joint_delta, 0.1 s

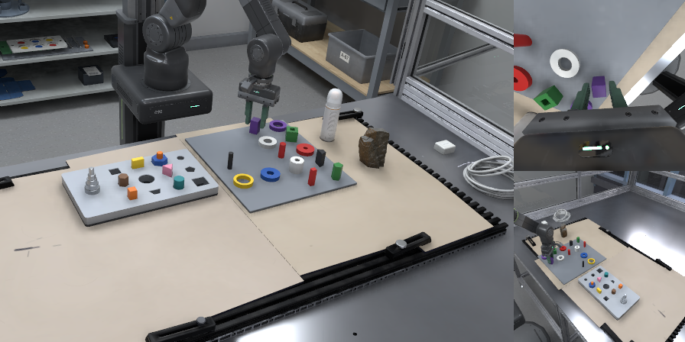R joints -24 35 101 0 44 76, 471 110 878, 0 0 -100, -79 -61 0, 36. Torso joints 435. Base. Camera 1816 -758 1732, -70 47 -54, 49 86 10

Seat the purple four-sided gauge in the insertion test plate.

R500500500500500500464 B500500500
